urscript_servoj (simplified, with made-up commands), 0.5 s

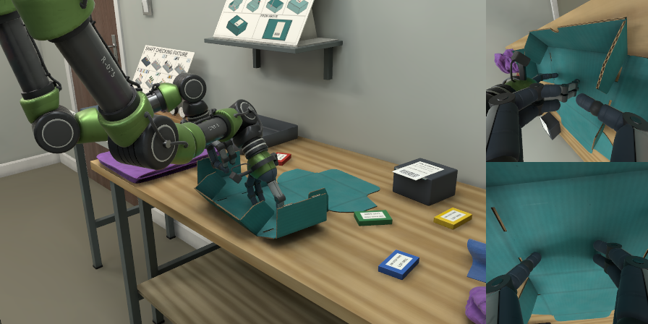R joints -28 23 65 -38 -98 -61, 582 -41 20, 18 3 -98, 0 100 2, 79, tips 0 -49 145, 12 48 146, -12 47 147. L joints -7 5 100 4 -93 -83, 532 63 102, 15 -72 -68, 14 70 -70, 20, tips 0 21 131, 12 -16 130, -12 -16 130. Torso joints 676. Base. Camera -68 -1004 575, 48 80 -35, 85 -53 -4
right: servoj([-0.4839, 0.4073, 1.1338, -0.6708, -1.7173, -1.0663])
right: rq_move(95)
right: set_thumb([0.000, -0.049, 0.145])
right: set_index([0.012, 0.048, 0.146])
right: set_middle([-0.012, 0.047, 0.147])
left: servoj([-0.1171, 0.0940, 1.7452, 0.0742, -1.6237, -1.4410])
left: rq_move(215)
left: set_thumb([0.000, 0.021, 0.131])
left: set_index([0.012, -0.016, 0.130])
left: set_middle([-0.012, -0.016, 0.130])
set_torso([0.676])
set_base([0.000, 0.000, 0.0000])

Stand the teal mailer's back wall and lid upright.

right: servoj([-0.4804, 0.4063, 1.0976, -0.6626, -1.6815, -1.0495])
right: set_thumb([0.000, -0.048, 0.146])
right: set_index([0.012, 0.050, 0.148])
left: servoj([-0.0691, 0.3925, 1.3283, 0.0833, -1.5545, -1.4747])
left: rq_move(222)
left: set_thumb([0.000, 0.017, 0.129])
left: set_index([0.012, -0.015, 0.130])
left: set_middle([-0.012, -0.015, 0.130])
set_torso([0.675])
set_base([0.000, 0.000, 0.0001])
